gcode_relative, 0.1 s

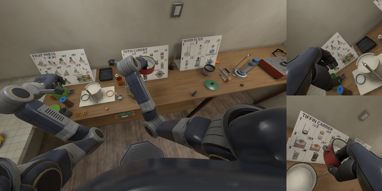R 563 -81 309, 22 -13 -97, 85 -45 26, 0, tips 19 41 123, 21 55 125, 6 49 123, -12 50 122, -26 51 109. L 502 351 331, 33 10 -94, -94 1 -33, 27, tips 15 -25 124, 21 -68 125, 4 -68 126, -12 -68 122, -27 -71 109. Base. Camera 102 -13 743, 52 -11 -84, -21 -98 0

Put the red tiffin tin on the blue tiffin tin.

T1 G91 G1 X-2.4 Y17.4 Z-3.4 A0.0 B-0.1 C-0.3 S0.0
T2 G91 G1 X0.0 Y0.0 Z0.0 A0.0 B0.0 C0.0 S27.3
